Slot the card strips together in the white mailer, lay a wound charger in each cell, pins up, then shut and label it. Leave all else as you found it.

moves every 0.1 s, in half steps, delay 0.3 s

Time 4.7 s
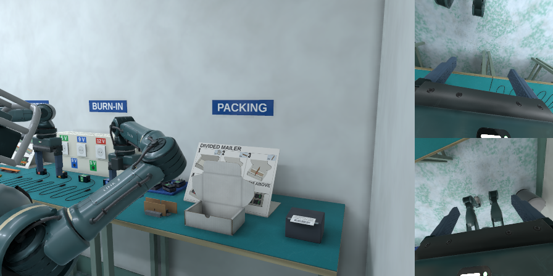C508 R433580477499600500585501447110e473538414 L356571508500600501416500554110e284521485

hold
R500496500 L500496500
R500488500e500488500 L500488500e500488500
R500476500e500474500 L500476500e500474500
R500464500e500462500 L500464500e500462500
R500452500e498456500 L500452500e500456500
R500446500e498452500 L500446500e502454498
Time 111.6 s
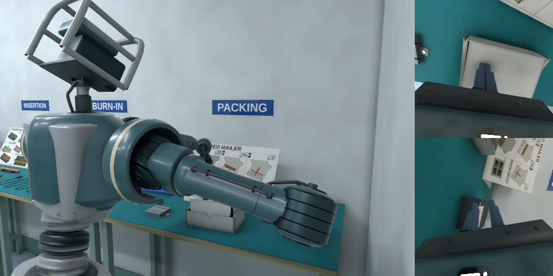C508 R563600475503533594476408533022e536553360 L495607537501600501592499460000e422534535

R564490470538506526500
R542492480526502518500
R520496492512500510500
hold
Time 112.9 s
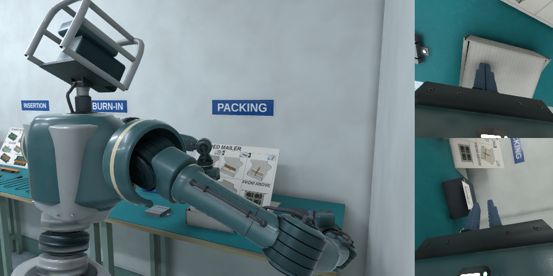C508 R578597469505501600500400501013e533564361 L495607537500600500592500460000e422534535

R404514545486506502497 L498500500
R402514543486506502500
R404512543486506502500
R402514545486506502500 L500500500
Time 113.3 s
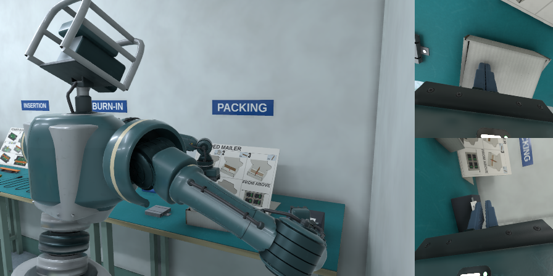C508 R561599477508509599502400509004e530567358 L495607537500600500592500460000e423534535

R402516545486506502500 L500500500
R404514543486506502500
R404512545486506500500e440586544
R402512545486506500500e432586554
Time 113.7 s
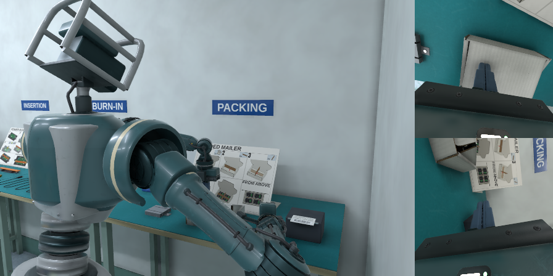C508 R541602487513519597504402519001e523581361 L495607537500600500592500460000e423534535

R402514543486506502500e430578560
R404514543488506502500e428570566
R404514545488506502500e424562569
R402514545486506502500e420552573
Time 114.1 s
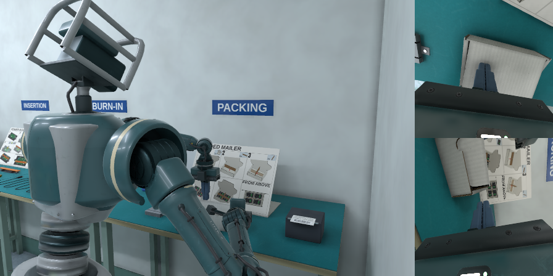C508 R521604497517529594506404528001e510599372 L495607537500600500592500460000e423534535

R404512543486506502500e418542571
R424510534490504502500e434528556
R446508524492502502500e454518540
R474504512
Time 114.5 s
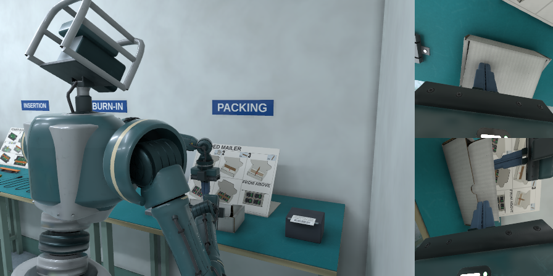C508 R501607507520538590509407537001e493610388 L495606537500600500592500460000e423534535

R492502504
R500502500500500500500
hold
R500500500
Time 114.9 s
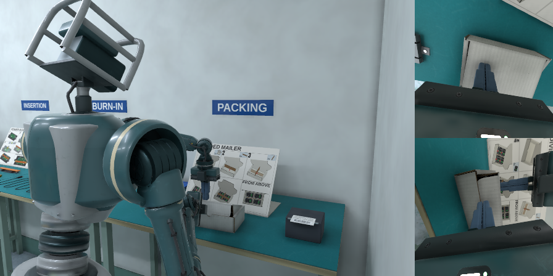C508 R492608511521542588510409541001e487612393 L495607537500600500592500460000e423534535

hold
L500500498
L500498498
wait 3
R502502504 L498504500
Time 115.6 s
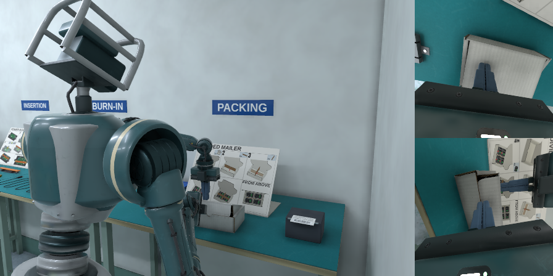C508 R492608511521542588510409541001e487612393 L495606537500600500592500460000e423534535

R504504510 L498508498
R506504512 L500510498
R504504512 L500512498
R504504510
R504504508
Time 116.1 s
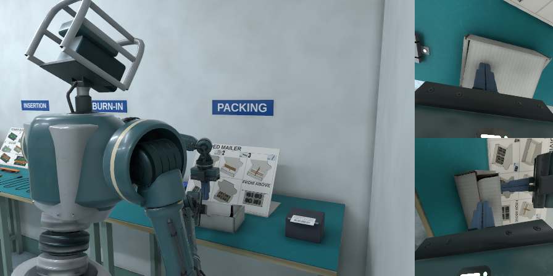C508 R492609512521542588510409541001e488612395 L495606536500600500592500460000e423534535

R504502508
R504502510
R506502510
R506502510
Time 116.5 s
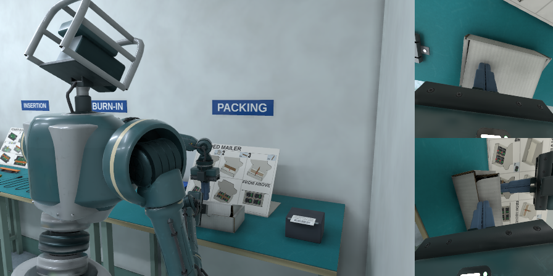C508 R493609514521542588510409541001e488612396 L495607536500600500592500460000e423534535

hold
hold
R504502508
hold
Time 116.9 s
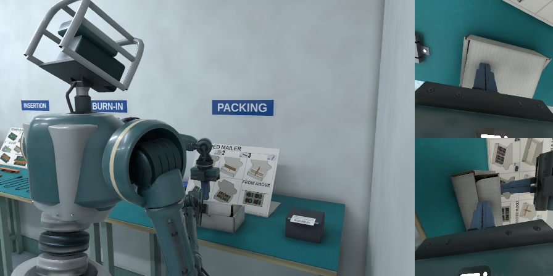C508 R493609514521542588510409541001e488612396 L495606537500600500592500460000e423534535

hold
R504500508 L498510498
R504498508 L498508498
R504496506 L498506496
L498504496
